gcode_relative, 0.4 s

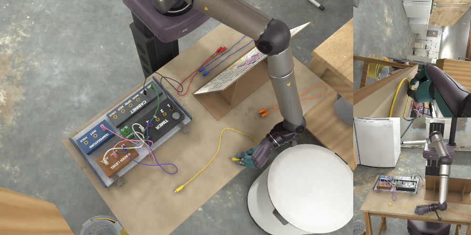R 549 -102 0, -60 -57 -57, 65 -76 7, 0, tips 14 38 124, 17 59 128, 7 44 64, -9 41 57, -22 41 52. Base. Camera 671 -431 1149, -33 21 -92, 63 77 -5

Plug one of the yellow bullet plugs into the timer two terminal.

G91 G1 X4.4 Y-1.0 Z44.7
M100 (middle) 0.0 1.0 -0.7
M100 (ring) -1.0 0.8 -0.5
M100 (little) -0.2 0.6 -1.2
M100 (base) 0.0 0.2 0.0
